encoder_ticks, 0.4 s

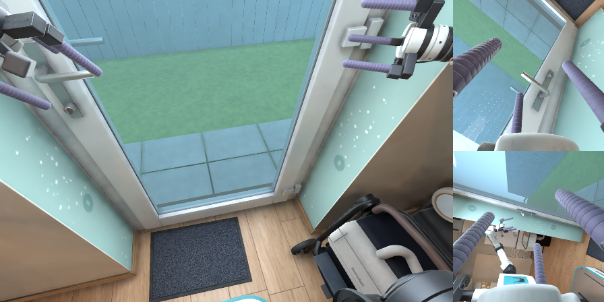R joints 152 100 48 102 136 64 -53, 580 -415 1168, 58 81 -7, 72 -55 -42, 116. L joints 149 59 63 113 -38 -87 122, 558 195 1165, 42 -27 -86, -59 64 -49, 116. Torso joints 640. Camera 129 -18 1393, 62 -14 -77, -21 -98 0
3778,3190,2595,3213,3597,2776,1441,116,3742,2714,2766,3337,1610,1058,3433,116,640

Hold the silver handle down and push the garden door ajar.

3778,3190,2595,3213,3597,2776,1441,116,3759,2694,2748,3329,1600,1039,3419,116,640
